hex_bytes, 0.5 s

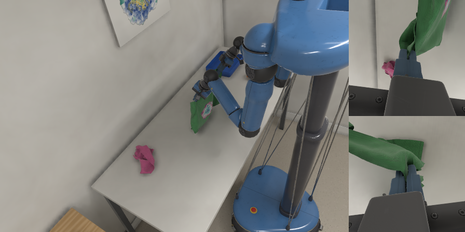R 118 981 1414, -62 78 -7, -13 -1 99, 6. L -34 987 1186, -41 85 32, 68 52 -51, 2. Base. Camera 2086, -11 68 73, 99 16 0

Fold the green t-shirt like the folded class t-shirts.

35652198492D674670FFF7DED9896E64F7FF7F7FF2800800800
